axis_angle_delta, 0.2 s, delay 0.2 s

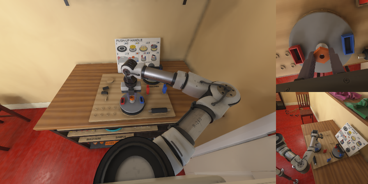R 618 7 98, -1 0 -100, 1 -100 0, 30. Base. Head -4 49. Camera 248 -6 570, 66 -5 -75, -7 -100 0

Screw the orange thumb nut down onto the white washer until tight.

position: 0.0 0.0 -0.8; gripper: 0.0
base: 0.0 0.0 0.0
